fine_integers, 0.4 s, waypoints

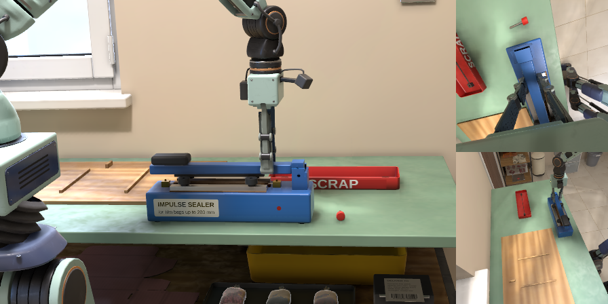R 385 -433 120, 0 1 -100, -100 3 0, 27. Base. Camera -1110 -613 504, 96 17 -23, 16 -99 -5
38526,-43268,12021,-21867,22442,84,2713,0,0,0

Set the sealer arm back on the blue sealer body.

38445,-43376,11061,-21826,22381,165,1036,3,-5,1
